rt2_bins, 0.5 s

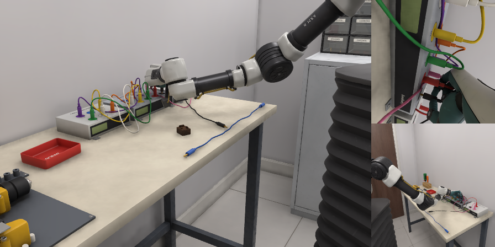R 345 -721 73, -63 -65 -44, 71 -71 3, 0, tips 15 36 106, 18 56 109, 7 45 63, -10 43 56, -22 42 51. Base. Camera 871 495 390, -43 -84 -33, -89 46 -1

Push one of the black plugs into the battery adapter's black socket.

0 127 126 133 126 128 128 243 124 103 145 122 154 145 127 127 135 128 126 135 129 126 134 128 128 128
